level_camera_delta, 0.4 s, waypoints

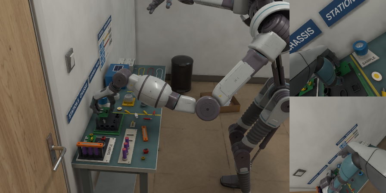R 70 435 1591, -53 51 -67, -62 30 72, 119, tips 21 -14 152, 30 130 154, 6 130 155. L -231 941 1384, 0 100 0, 100 0 -10, 45, tips 21 -24 153, 33 -89 155, 9 -90 154. Base. Camera 1807, 0 52 85, 100 1 0

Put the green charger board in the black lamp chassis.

L502514500499501500485t501486497i499508499m500507498 B500500500
